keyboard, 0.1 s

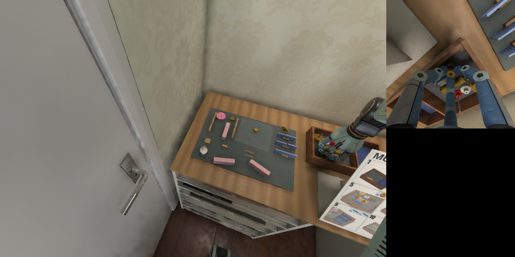R 546 642 328, 0 100 0, 0 0 100, 15, tips 0 -15 147, 14 8 147, -13 8 147. Base. Camera 699, 0 82 58, 100 0 0

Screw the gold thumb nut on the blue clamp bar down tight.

> e12 x15 thumb 0 4 -1 index -3 -2 -3 middle 4 -2 -2
